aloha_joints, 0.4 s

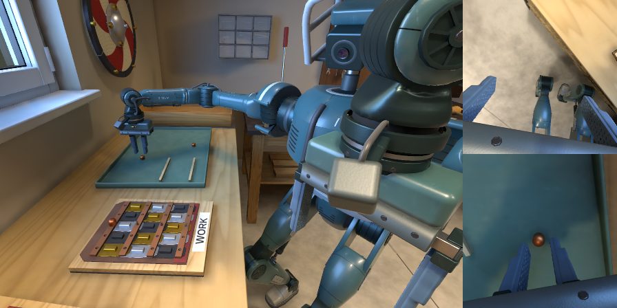R joints 81 78 -75 77 -93 95 -55, 433 -552 48, 0 0 -100, 80 -60 -1, 27. L joints 143 47 -120 99 -55 96 -135, 415 243 250, 0 0 -100, 0 -100 0, 110. Torso joints 244. Base. Camera 613 307 455, -52 -72 -46, -82 58 2
[2.494, 0.813, -2.090, 1.732, -0.955, 1.684, -2.352, 1.00, 1.410, 1.354, -1.314, 1.342, -1.622, 1.664, -0.952, 0.24, 0.244, 0.000, 0.000, 0.000]

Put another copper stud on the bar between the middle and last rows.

[2.494, 0.813, -2.090, 1.731, -0.955, 1.684, -2.352, 1.00, 1.377, 1.362, -1.325, 1.356, -1.617, 1.621, -0.945, 0.24, 0.244, 0.000, 0.000, 0.000]
